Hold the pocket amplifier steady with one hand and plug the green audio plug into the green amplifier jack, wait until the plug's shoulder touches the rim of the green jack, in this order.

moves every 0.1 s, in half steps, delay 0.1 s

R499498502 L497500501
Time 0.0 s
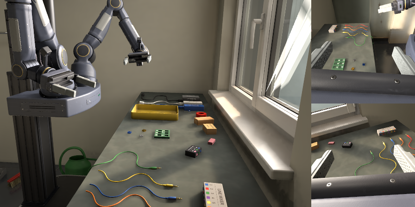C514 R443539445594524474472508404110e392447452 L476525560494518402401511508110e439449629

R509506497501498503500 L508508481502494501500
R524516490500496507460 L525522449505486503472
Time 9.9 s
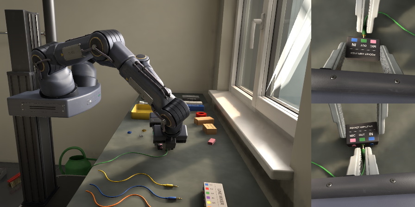C514 R512596457495577564600500508007e460503451 L511596466506571430400500492059e480529576

R497498519 L499498494
R498498521 L498498492
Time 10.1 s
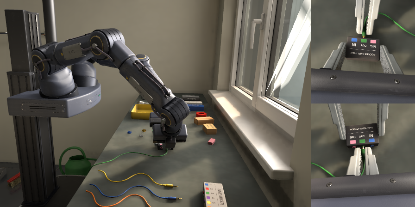C514 R512596458495577563600500508007e460502451 L511596466506571430400500492059e480529575

R497498519
L498498492
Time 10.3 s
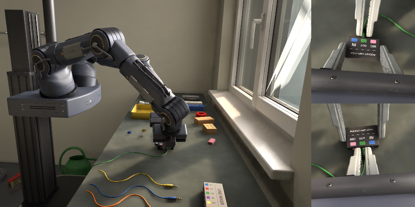C514 R512596458495578563600500508007e460501451 L511596465506571430400500492059e480529575

hold
R498496511 L496498495
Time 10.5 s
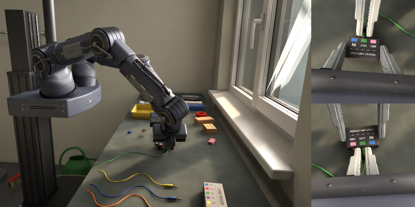C514 R512596458495578562600500508007e460501451 L511596465506572430400500492059e480529575

R497498505 L496498499
R497498501 L497498501
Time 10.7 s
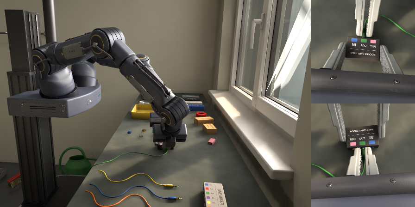C514 R512596458495577563600500508007e460502451 L511596466506571430400500491059e480529576

R498498499
R498498499 L498498503
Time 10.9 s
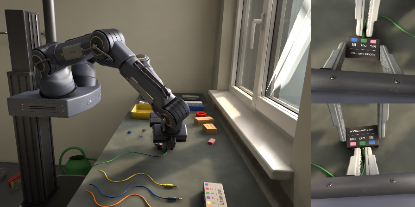C514 R512596458495577564600500508007e460502451 L511596465506571430400500491059e480529576

L498498503
hold
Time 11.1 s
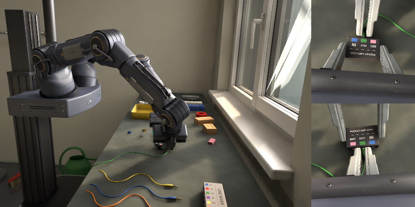C514 R511596458494576564600500508007e460503451 L511596465506571430400500491059e480529576

hold
R498496499500500500515
R498496499500500500508
hold
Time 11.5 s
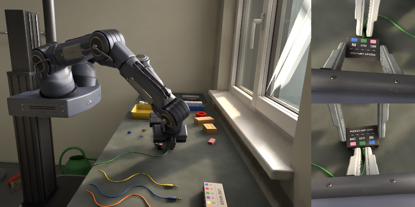C514 R511596458494576564600500509007e460503451 L511596465506571430400500491059e480529576

hold
hold
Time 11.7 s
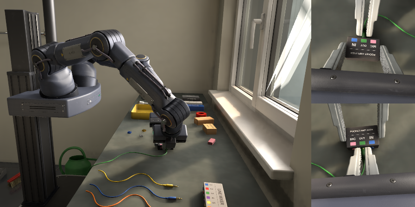C514 R511596458494576564600500509009e460503451 L511596465506571430400500491059e480529576

R499498502
R499488497
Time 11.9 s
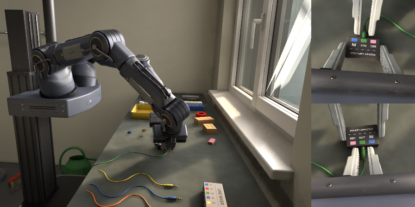C514 R512596458494576564600500508015e460503451 L511596465506571430400500491059e480529576

R499472490
R498454477
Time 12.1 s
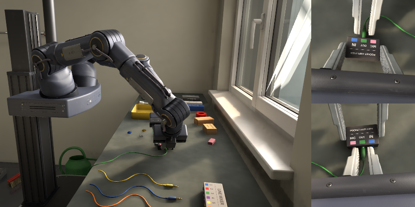C514 R512594457494576564600500508015e460502450 L511596465506571430400500491059e480529576

R497440469
R496432463500500500535
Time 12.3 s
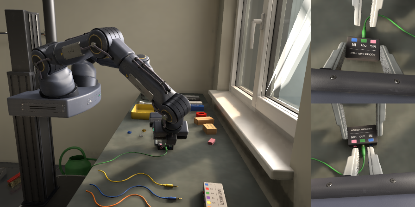C514 R512589454494576564600500508015e458499449 L511596465506571430400500491059e480529576

R494432462
R492442466 L500498500500494500500
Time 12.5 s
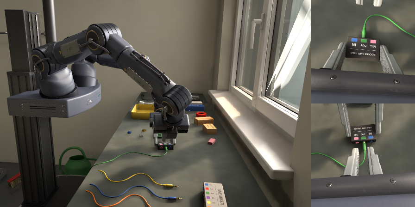C514 R512581449495576564600500508015e457497448 L511596465506571430400500491059e480529576

R493450471 L506498499500486500500
R495466482 L509498497500478500500
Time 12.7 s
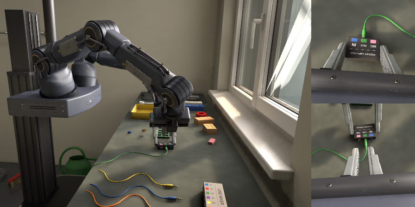C514 R511575445495577564600500508027e455495447 L511596465509571430401500488059e480527575

R496484495 L512498493500474500500
L512498493500472500500
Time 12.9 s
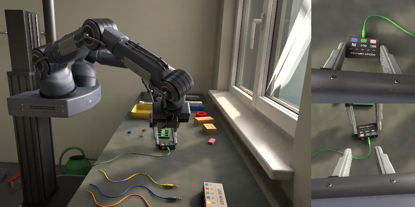C514 R511572444495576564600500508050e455495447 L513596465515571431402500479059e479522572

L512500493498470499500
L513500494500468500500
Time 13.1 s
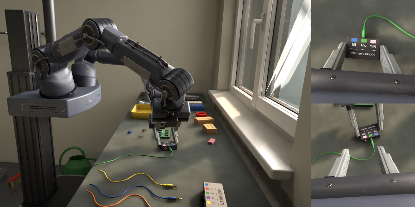C514 R511572443494576564600500508050e455495447 L515596464522571433405500468059e477516567

L512500493500468500500e452438417
L514502493500468500500e437448407
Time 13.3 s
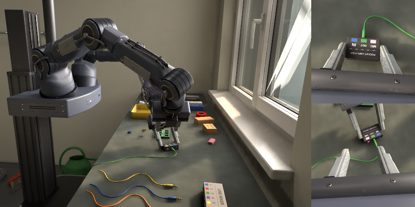C514 R511572444494576564600500508050e455495447 L516596463530571436410500457059e472508558

L516502494500468500500e434470415
L516500494500466500500e434486422
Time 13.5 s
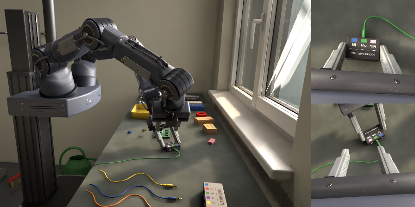C514 R511572444494576564600500508050e455495447 L518596462537571440415500447059e465504548

L516500494500466500500
L514500493500468500500
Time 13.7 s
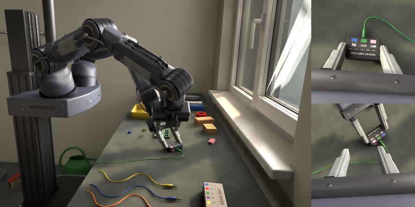C514 R511572444494576564600500508050e455495447 L520596461545571446423500436059e459503541

L512500493501472498500
L511500495501474498500
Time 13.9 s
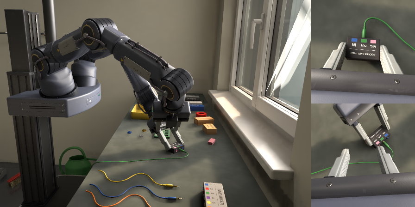C514 R511572444494576564600500508050e455495447 L522596460551571451431500428059e455505537

R499498502 L509500497498474499500
L506500499498482499500
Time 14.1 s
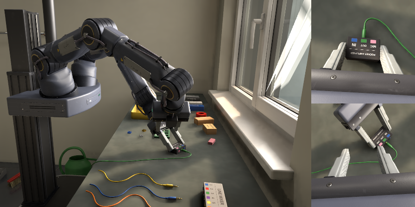C514 R511572444494576564600500508050e455495447 L523596460554571455436500423059e453506535

L503500499500492500500
hold
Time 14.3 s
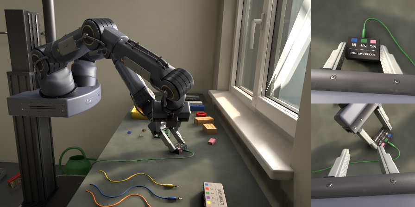C514 R511572444494576564600500508050e455495447 L524596459558571460443500418059e451508533

hold
hold
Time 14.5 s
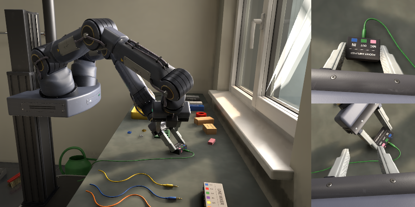C514 R511572444494576564600500508050e455495447 L524596459558571460443500418059e451508533

L499500502500500500519
hold
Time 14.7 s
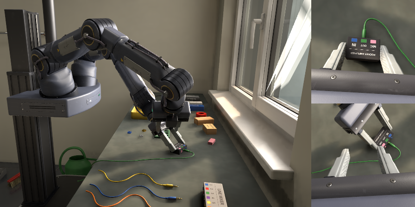C514 R511572444494576564600500508050e455495447 L524596459558571460443500418059e451508533

hold
hold
